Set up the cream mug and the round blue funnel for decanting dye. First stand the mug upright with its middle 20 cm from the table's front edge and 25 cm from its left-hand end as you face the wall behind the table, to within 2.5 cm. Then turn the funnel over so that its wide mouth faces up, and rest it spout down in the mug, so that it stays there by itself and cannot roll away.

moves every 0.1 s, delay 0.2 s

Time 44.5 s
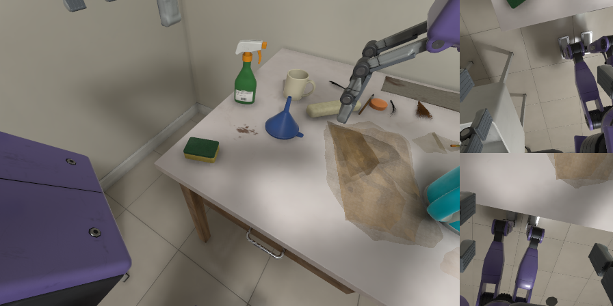C550 R555544298500600500584500445128e613496238 L468520323500600500584500445128e393482294 E533550

hold
R500501500e502510504 L500501500
R500505500e504527511 L500504500e500504501
R500510501e505540516 L501509501e501506498
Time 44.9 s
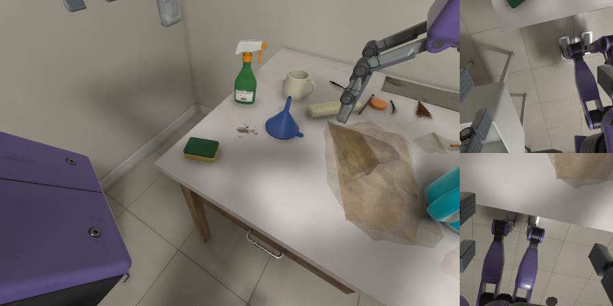C550 R555544298500600500584500445128e613498239 L468520323500600500584500445128e393482294 E533550

R500512501e503543517 L501513502e502505495
R501513500e502543516 L501515502499500501500e503508498
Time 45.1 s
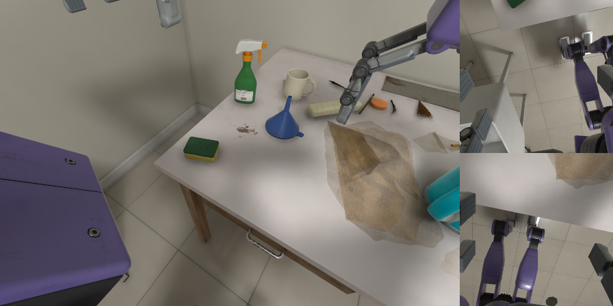C550 R555545298500600500584500445128e614505242 L468520323500600500584500445128e393482293 E533550

R500514500e500540516 L501515502e504512502
R500514500e499537515 L502515502499500501500e503513504
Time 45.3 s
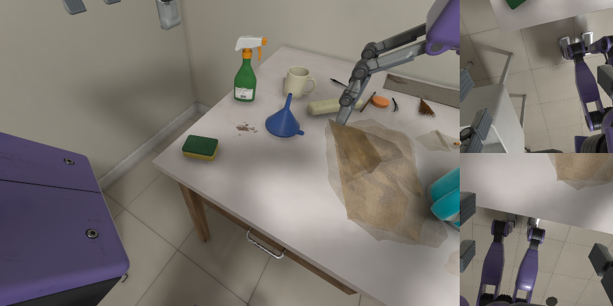C550 R555544297500600500584501445128e615511244 L468521323500600500584500445128e393480292 E533550

R500511500e498532514 L502513502e502511504
R500508500e498524511 L501510502499500500500e502508503
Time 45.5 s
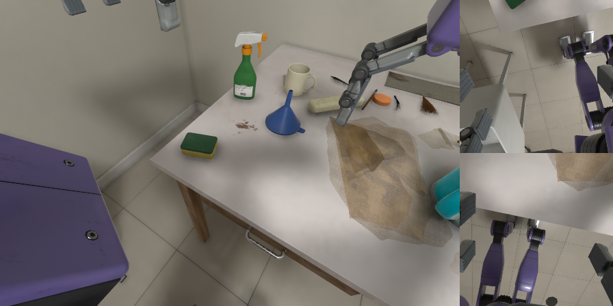C550 R554544296500600500584500445128e614516247 L468521323499600499584500445128e393480292 E533550

R499504499e499514506 L500506501499500500500
Re499504503
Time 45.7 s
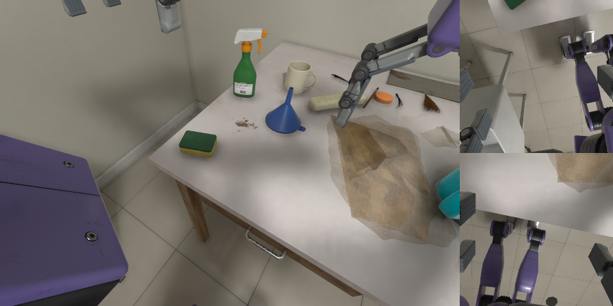C550 R554544296500600500584500445128e613520249 L468521323499600498584500445128e393480292 E533550

hold
hold
